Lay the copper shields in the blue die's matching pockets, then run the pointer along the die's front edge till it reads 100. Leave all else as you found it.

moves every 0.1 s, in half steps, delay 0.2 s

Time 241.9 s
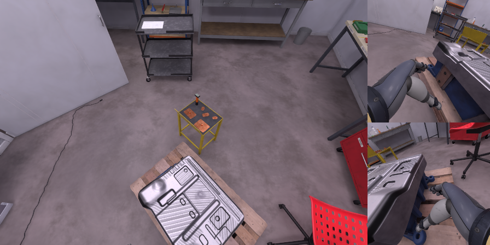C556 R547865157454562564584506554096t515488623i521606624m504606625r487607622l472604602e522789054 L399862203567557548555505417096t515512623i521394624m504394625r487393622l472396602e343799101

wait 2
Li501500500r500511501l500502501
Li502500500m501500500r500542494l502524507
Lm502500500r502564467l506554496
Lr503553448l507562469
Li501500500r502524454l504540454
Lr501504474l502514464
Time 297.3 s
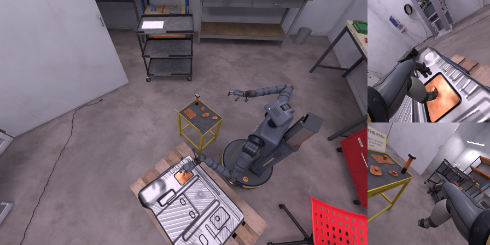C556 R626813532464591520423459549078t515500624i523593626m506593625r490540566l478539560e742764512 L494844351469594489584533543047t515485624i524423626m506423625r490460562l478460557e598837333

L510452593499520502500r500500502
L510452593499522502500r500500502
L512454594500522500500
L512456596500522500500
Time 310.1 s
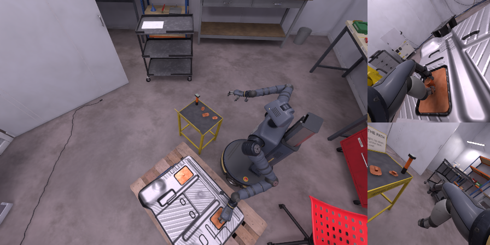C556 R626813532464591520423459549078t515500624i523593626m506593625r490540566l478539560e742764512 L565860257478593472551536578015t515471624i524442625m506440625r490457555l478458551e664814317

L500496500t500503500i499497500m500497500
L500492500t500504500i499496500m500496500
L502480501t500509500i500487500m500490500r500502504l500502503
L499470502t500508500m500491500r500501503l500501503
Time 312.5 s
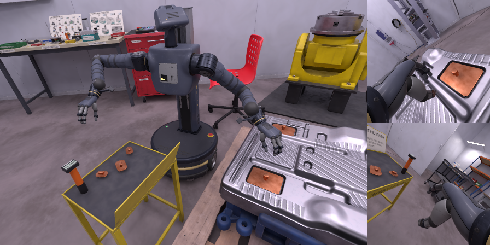C532 R362627473492591460476459412078t515500624i523593626m506593625r490540566l478539560e346578589 L588655420513594470457533584037t515480624i524426626m507427625r490460566l479461559e588630532

L416472445500526500500e521486427
L414470451502526501500e519480426
L410468456502524501500e513480424
L411466459500524500500e509480423
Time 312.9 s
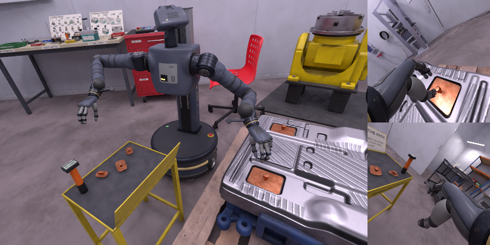C532 R362627473492591460476459412078t515500624i523593626m506593625r490540566l478539560e346578589 L572650408508594468472533590037t515480624i524426626m507427625r490460566l479461559e591629520

L410464463500526500500e508478425
L408462469499526502500e503474424
L406460475499524502500
L405460479500524500500
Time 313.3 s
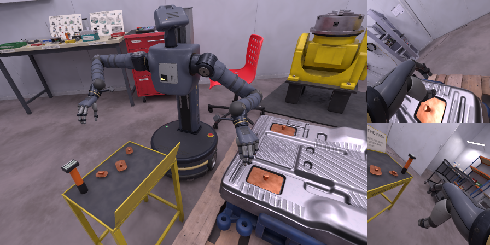C532 R362627473492591460476459412078t515500624i523593626m506593625r490540566l478539560e346578589 L549641398501595468493532594037t515480624i524426626m507427625r490460566l479461559e593622498

L405458485502526501500
L405458489502526501500
L402458495500524500500
L403458501500524500500
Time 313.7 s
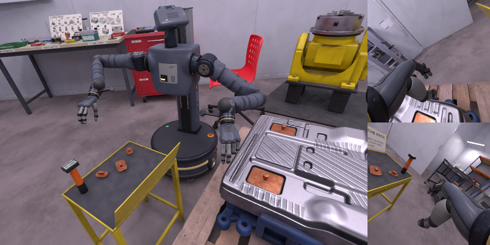C532 R362627473492591460476459412078t515500624i523593626m506593625r490540566l478539560e346578589 L530634394496595468508532594037t515480624i524426626m507427625r490460566l479461559e592617485

L403458508502524501500
L403458511502524501500
L403462514502524501500
L401466517502524501500
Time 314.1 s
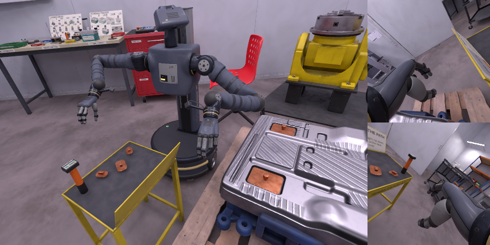C532 R362627473492591460476459412078t515500624i523593626m506593625r490540566l478539560e346578589 L508624394491595470525531592037t515480624i524426626m507427625r490460566l479461559e583617470

L400472519502524501500
L400478521503524500500
L399492523501524498500
L399502523501524498500
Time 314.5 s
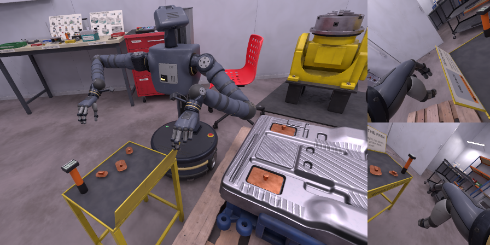C532 R362627473492591460476459412078t515500624i523593626m506593625r490540566l478539560e346578589 L486617398486595474542530586037t515480624i524426626m507427625r490460566l479461559e567620458

L399512523504524498500
L400520524504524498500
L400526524504524498500
L402528523504522498500
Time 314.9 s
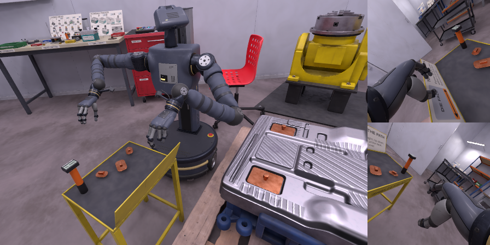C532 R362627473492591460476459412078t515500624i523593626m506593625r490540566l478539560e346578589 L463617403484596479558527577037t515480624i524426626m507427625r490460566l479461559e550622450

L402530523504522495500
L403532524504522495500
L406538523504522495500
L410544521505522494500
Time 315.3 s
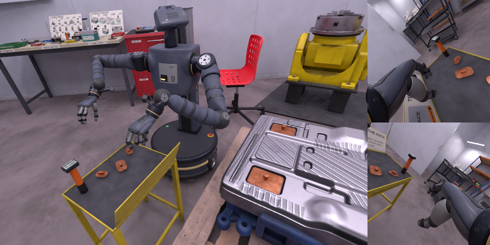C532 R362627473492591460476459412078t515500624i523593626m506593625r490540566l478539560e346578589 L441623408484598485571522567037t515480624i524426626m507427625r490460566l479461559e533623448

L420544519505518494500
L432542516505516494500
L450542509504512495500
L469542507502508497500
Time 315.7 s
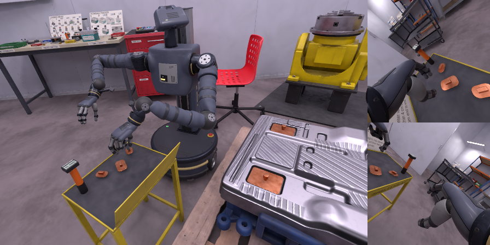C532 R362627473492591460476459412078t515500624i523593626m506593625r490540566l478539560e346578589 L419634414488599492583515554037t515480624i524426626m507427625r490460566l479461559e515623448

L486534505
L496524502
L500514500
hold
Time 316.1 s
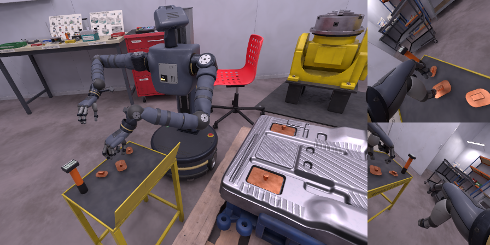C532 R362627473492591460476459412078t515500624i523593626m506593625r490540566l478539560e346578589 L413642415490599494586512549037t515480624i524426626m507427625r490460566l479461559e512625450

hold
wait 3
L501500498
hold
hold
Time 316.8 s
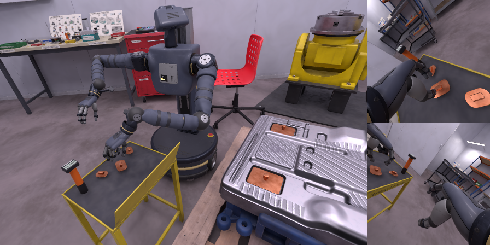C532 R362627473492591460476459412078t515500624i523593626m506593625r490540566l478539560e346578589 L413643415489599494586512550037t515480624i524426626m507427625r490460566l479461559e512625450

hold
L500516500500502500500t500495500i500506500m500504500
L500534500
L500542500t500495500i500506500m500504500
L500538500t500496500i500506500m500504500
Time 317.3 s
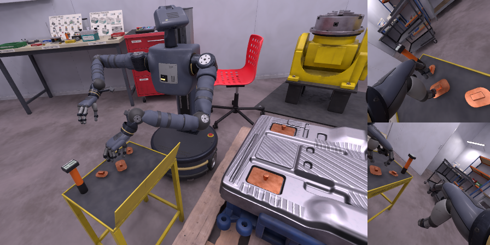C532 R362627473492591460476459412078t515500624i523593626m506593625r490540566l478539560e346578589 L413646415489599494586512549033t515477624i524429626m507429625r490460566l479461559e512625450

L499530502t500496500i500506500m500504500
L500522503t500496500i500506499m500504500
L500510500t500496500i500506499m500504500
Lt500496500i500506500m500504500
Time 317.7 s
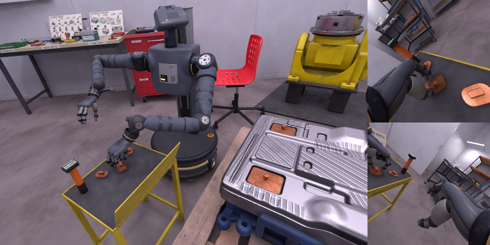C532 R362627473492591460476459412078t515500624i523593626m506593625r490540566l478539560e346578589 L413653415490599494586512549022t515472624i524437626m507434625r490460566l479461559e513628453

Lt500496500m500504500
Lt500498500i500504500m500505500
Lt500501500i500506500m500505500
Lt500501500i500506500m500505500
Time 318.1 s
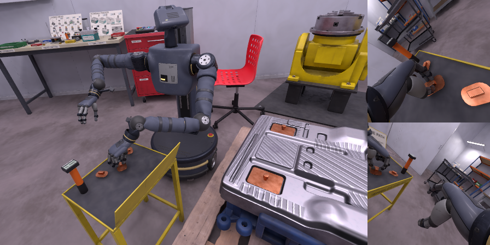C532 R362627473492591460476459412078t515500624i523593626m506593625r490540566l478539560e346578589 L413654415490599494586512549013t515469625i524443626m507439625r490460566l479461559e513629453

Li500501500m500505500
Li499499499m500505500
L502502501m500505500
Lt500496499i499504499m500501499
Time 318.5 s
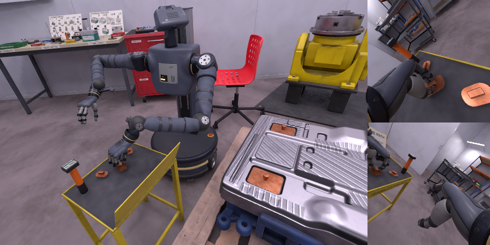C532 R362627473492591460476459412078t515500624i523593626m506593625r490540566l478539560e346578589 L413654415489599494586512549010t515470625i524445626m507445625r490460566l479461559e513629453

Lt501491498i499507499m499502498r500500499l500500499
Lt501487497i499509498m499504497r500500497l501500497
Lm499506497
Lt501488497i498508497r500500497
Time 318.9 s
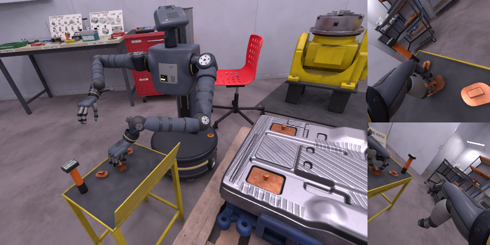C532 R362627473492591460476459412078t515500624i523593626m506593625r490540566l478539560e346578589 L413654415489599494586512549008t515468624i524446626m506445625r490460565l479461558e513629453

Lr500500497l501499497
L500500500
L500486500r500500497
L503470500r500500497l500500498
L515448497498496503500
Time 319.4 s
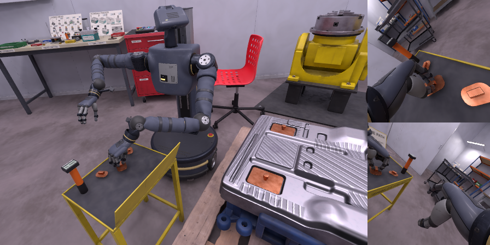C532 R362627473492591460476459412078t515500624i523593626m506593625r490540566l478539560e346578589 L413653415490599494586512549007t515468625i524446626m506445625r490460560l480460554e513629453

L535434494495490506500
L557428488495486509500r500499498l500499498e551490486
L575428485495484509500
L583430484494484508500
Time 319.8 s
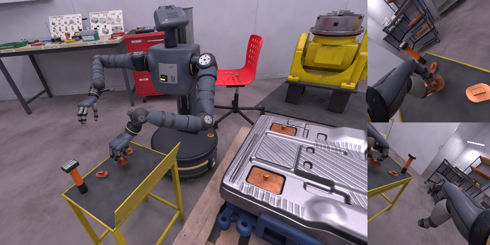C532 R362627473492591460476459412078t515500624i523593626m506593625r490540566l478539560e346578589 L418642414487599491583516553007t515468625i524446626m506445625r491460558l479460553e516627451

L588436485494482508500i498508497m500505498r499499499l500499499
L590438481495480506500
L593442481495480506500
L593446481496480505500r500498499
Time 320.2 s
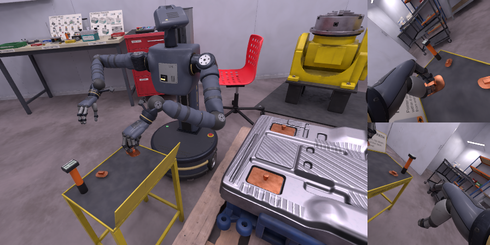C532 R362627473492591460476459412078t515500624i523593626m506593625r490540566l478539560e346578589 L437628410482597485574524563007t515468625i524446626m506445625r490459557l479459551e531626449

L596448481498480503500
L598456477496480502500
L601464477496480502500
L604476477499480502500
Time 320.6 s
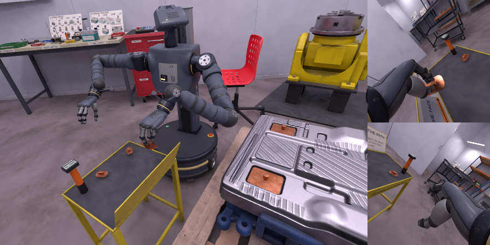C532 R362627473492591460476459412078t515500624i523593626m506593625r490540566l478539560e346578589 L461615405481596478561529573007t515469625i524447626m506445625r490457556l478459551e549622450

L604488477499480502500
L605498475497480500500
L605504475498480499500
L606510478500480500500e584472548
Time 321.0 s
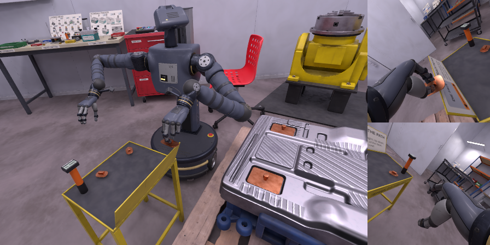C532 R362627473492591460476459412078t515500624i523593626m506593625r490540566l478539560e346578589 L484612400483595473549532581007t515469625i524447626m506445625r490457556l478459551e567618457

L604516480500482500500
L605520482498480499500
L605520488498480499500
L605522495500480500500e557484570
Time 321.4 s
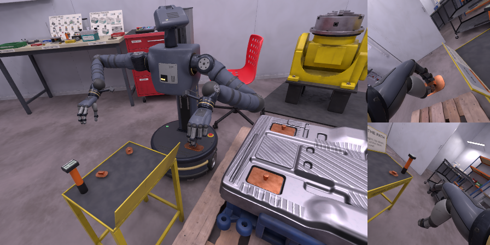C532 R362627473492591460476459412078t515500624i523593626m506593625r490540566l478539560e346578589 L505615395487595471538532587007t515469625i524447626m506445625r490457556l478459551e581614466

L604524500500480500500e536510571
L603524504498478499500
L604524510498478499500
L606526516501478498500
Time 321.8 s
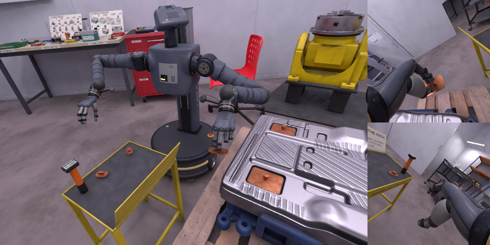C532 R362627473492591460476459412078t515500624i523593626m506593625r490540566l478539560e346578589 L528620394491594469524533591007t515469625i524447626m506445625r490457556l478459551e593611481

L607526522501478498500t503488497
L602526528501478498500
L600526534501478498500
L599524539500478500500
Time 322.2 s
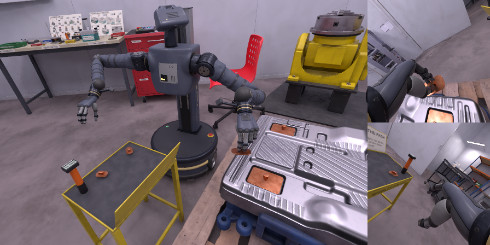C532 R362627473492591460476459412078t515500624i523593626m506593625r490540566l478539560e346578589 L555627399497594467507533594007t515469625i524447626m506446625r490457556l478459551e594623502

L598524543500478500500
L596524546501478498500
L593522549501478498500e487514566
L591520553500478500500e487510563
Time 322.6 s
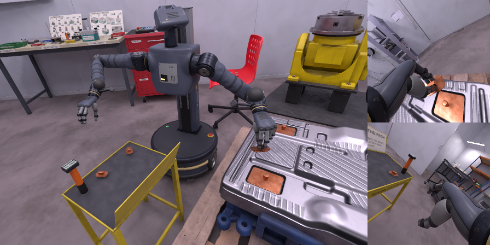C532 R362627473492591460476459412078t515500624i523593626m506593625r490540566l478539560e346578589 L574631407502594467493533594007t515469625i524447626m506446625r490457556l478459551e591628514

L592520554503478500500e485508559
L592520554503478500500e484506553
L591522553500478500500e482504549
L590522554500478500500
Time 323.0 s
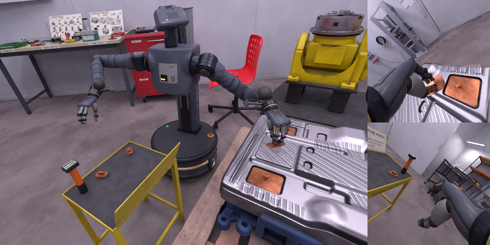C532 R362627473492591460476459412078t515500624i523593626m506593625r490540566l478539560e346578589 L598637420508595469476532592007t515469625i524447626m506446625r490457556l478459551e587631531

L590520554501478498500
L591518553503478500500
L592518554502478501500
L591520555502478501500
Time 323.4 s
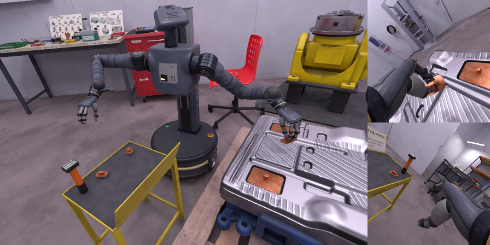C532 R362627473492591460476459412078t515500624i523593626m506593625r490540566l478539560e346578589 L616641431512595471463532587007t515469625i524447626m506446625r490457556l478459551e584631538

L590520554503478500500
L591520553503478500500
L592520554503478500500
L591520553504478501500
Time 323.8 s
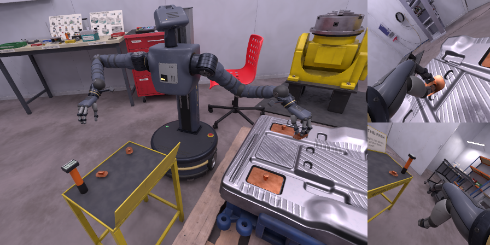C532 R362627473492591460476459412078t515500624i523593626m506593625r490540566l478539560e346578589 L639646445516595475447530579007t515469625i524447626m506446625r490457556l478459551e583630544

L591518553505478504500
L591520553505478504500
L591522553506478505500
L589526551508478506500
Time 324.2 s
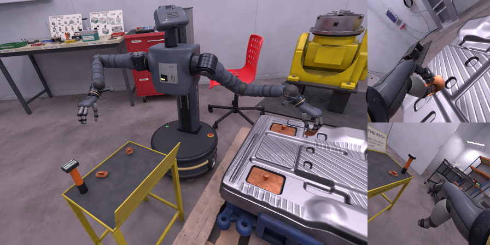C532 R362627473492591460476459412078t515500624i523593626m506593625r490540566l478539560e346578589 L659651457517597481433526570007t515469625i524447626m506446625r490457556l478459551e586627543

L588530550508480506500
L580532544508482506500
L569534538507484508500
L554536529505486506500
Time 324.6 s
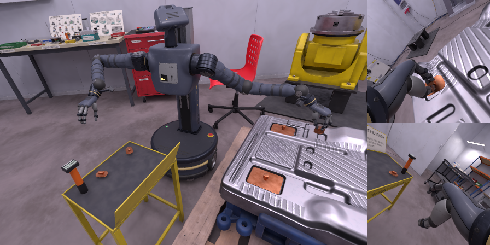C532 R362627473492591460476459412078t515500624i523593626m506593625r490540566l478539560e346578589 L679659468513598489422517560007t515469625i524447626m506446625r490457556l478459551e591623538

L535538520505490504500
L517534508503494502500
L504524501
L500512500
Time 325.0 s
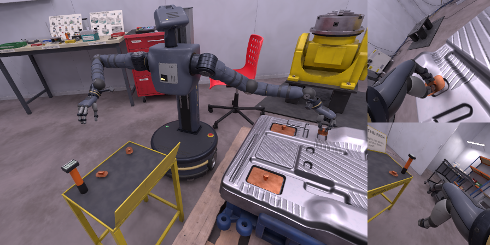C532 R362627473492591460476459412078t515500624i523593626m506593625r490540566l478539560e346578589 L687666474510599493417512555007t515469625i524447626m506446625r490457556l478459551e594620533

L500502500501500498500t501487496i498509496m500503498
L498498499
hold
hold
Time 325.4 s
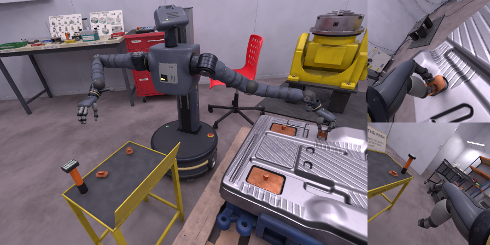C532 R362627473492591460476459412078t515500624i523593626m506593625r490540566l478539560e346578589 L687669473510599493417512554007t514469625i524447625m507445625r490457556l478459551e594621531

L501502498500498503500
L501506498502494504500
L501510498502494504500t504488496i498507497m499505498
L502510497502496504500
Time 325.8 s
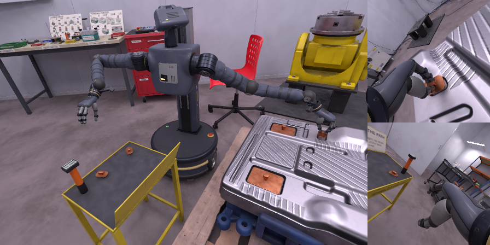C532 R362627473492591460476459412078t515500624i523593626m506593625r490540566l478539560e346578589 L687670473509599494416511553007t514469625i524448625m507445625r490457556l478459551e595621531

L501510498
L500510500
L499510502
L500508500
